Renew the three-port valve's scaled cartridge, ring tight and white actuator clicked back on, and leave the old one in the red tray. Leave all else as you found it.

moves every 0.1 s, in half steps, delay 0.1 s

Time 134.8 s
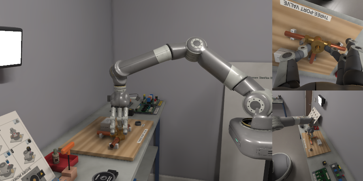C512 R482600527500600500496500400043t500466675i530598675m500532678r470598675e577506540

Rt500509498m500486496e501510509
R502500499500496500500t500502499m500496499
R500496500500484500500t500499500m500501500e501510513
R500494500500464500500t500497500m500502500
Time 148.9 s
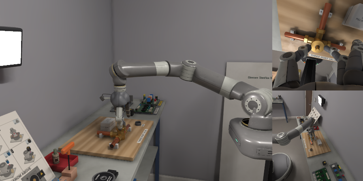C512 R482600527500600500527500596041t500467675i530614666m500531678r470618663e575532559

R502504499500606500500
R501502497500608500500e505454478
R501502497500608500500
R501504497500606500500
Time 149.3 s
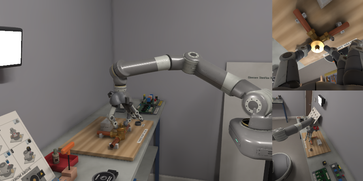C512 R482600527500600500590500545041t500467676i530613667m500531678r470615665e577521554

R499502498500606500500e501460468
R499502498499606498500
R499504498499606498500
R499504498500606500500
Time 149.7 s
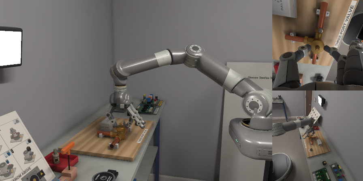C512 R482600527500600500597500474041t500467676i530613667m500531678r470615665e577514548

R499502498500606500500e497470466
R500502500499602498500e495482477
R500504500499596498500e496494490
R500502500500584500500e496500498
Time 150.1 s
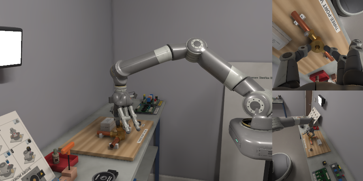C512 R482600527500600500539500408041t500467676i530613667m500531678r470615665e577507541

R500502500500570500500e498502501
R500504500500544500500
R500502500500516500500
hold
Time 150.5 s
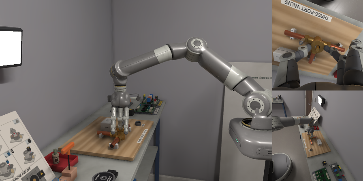C512 R482600527500600500497500400041t500467676i530613667m500531678r470615665e577506541

Rt500504499
Ri500505496m500493499
Rt500502500i500503498m500497500r500501499e498510508
Rt500499500i500501500m500501500r500501500
R498498501499488498500t500498500m500502500
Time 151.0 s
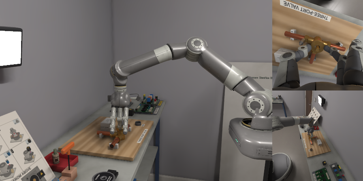C512 R482600527500600500496500400041t500467675i530613667m500531678r470615665e577507541

R500496500500470500500t500496500m500502500r500501499
R500496500500442500500t500495500i500498501m500503500e502518525
R500494500500414500500t500493500i500504497m500507500r500504497
R498496501500398500500i500508494r500507495
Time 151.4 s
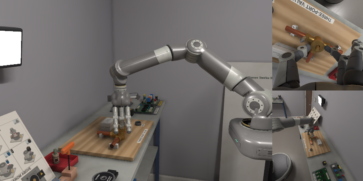C512 R482600527500600500520500402046t500464676i530613667m500534678r470615665e577509544

R500498500500394500500i500510492r500507494e500538533
R502498499500396500500i500508493r500505495
R500498500500396500500t500498500r500504496e497546533
R500498500500396500500i500505496
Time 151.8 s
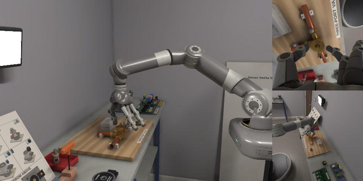C512 R482599527500600500584500446057t500459675i530620661m500540678r470620661e577517551

R500500500500396500500r500503497
R500502500500396500500r500503497e493548523
R501502497500396500500
R500502500500396500500r500507494e493552519
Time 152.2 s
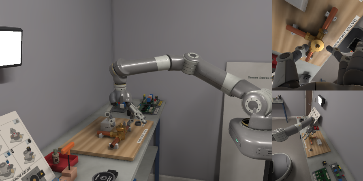C512 R482599527500600500594500534059t500458675i530624657m500540678r470618663e576530558

R500500500500396500500
R500500500500396500500e490554514
R500502500500394500500r500503497
R500504500500396500500e491556508
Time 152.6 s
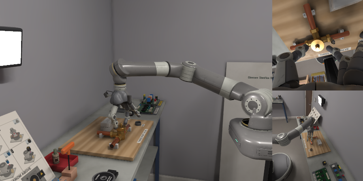C512 R482598527500600500539500592059t500458675i530625657m500540678r470624657e574542561

R502504499500396500500
R500504500500396500500e492556503
R500504500500396500500
R499506498500396500500e487556494
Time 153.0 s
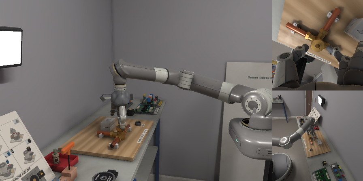C512 R482599527500600500460500591059t500458675i530625657m500540678r470625657e571554562

R499504498500396500500
R500504500500396500500e486552490
R502504499501396502500
R502506499503396501500e489550486
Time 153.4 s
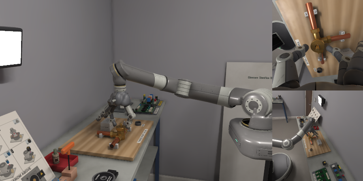C512 R482600527500600499406500533059t500458675i530625657m500540678r470625657e569566560

R500504500502396499500
R500504500502398499500e487534483
R500504500502402499500
R500504500500414500500
